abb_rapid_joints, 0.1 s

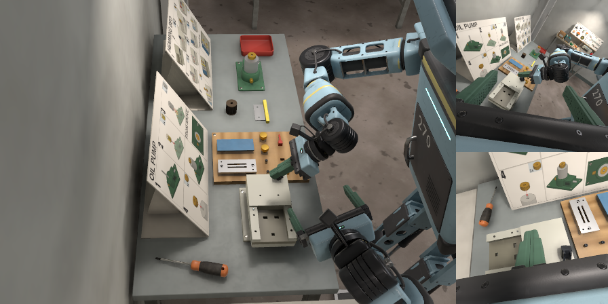R joints 80 22 -86 119 24 -97 -91, 470 -39 162, 72 1 -70, 1 -100 -1, 0. L joints 55 52 -9 108 -60 79 -20, 435 236 405, 15 -93 -32, -93 -25 27, 110. Torso joints 497. Base. Camera 667 791 1193, -5 -66 -75, -100 5 3
T_ROB_R: MoveAbsJ [80.3,22.0,-85.5,119.0,23.5,-97.4,-91.0], vmax, fine, tool0;
T_ROB_R: g_MoveTo 0.0;
T_ROB_L: MoveAbsJ [55.0,52.2,-9.1,108.0,-59.8,78.7,-19.7], vmax, fine, tool0;
T_ROB_L: g_MoveTo 110.0;
Set_torso [496.5];
Set_base [0.0,0.0,0.0];

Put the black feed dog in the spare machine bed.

T_ROB_R: MoveAbsJ [80.1,25.0,-85.8,123.1,22.5,-98.6,-90.0], vmax, fine, tool0;
T_ROB_R: g_MoveTo 35.0;
T_ROB_L: MoveAbsJ [55.1,52.2,-9.2,108.1,-59.9,78.6,-19.6], vmax, fine, tool0;
